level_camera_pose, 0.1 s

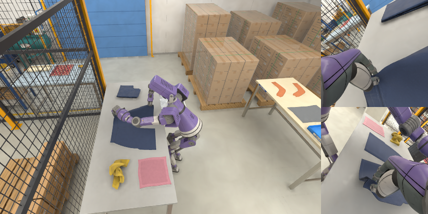R -99 1339 1501, -1 100 0, -17 0 -99, 0, tips 16 45 121, 20 61 125, 4 59 124, -13 57 122. L -501 1400 1370, 0 100 0, 57 0 -82, 0, tips 17 -45 121, 21 -60 125, 4 -57 124, -12 -55 122. Base. Camera 2262, 0 68 74, 100 -1 0
R475835625499600500483500401000t500500500i500500500m500500500r500500500 L375850592500600500557500418000t500500500i500500500m500500500r500500500 B500500500

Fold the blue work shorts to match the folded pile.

R476828621500600500483500401000t503520489i500483493m500493497r500499499 L375847591t501479489i499517493m501506497r500499500
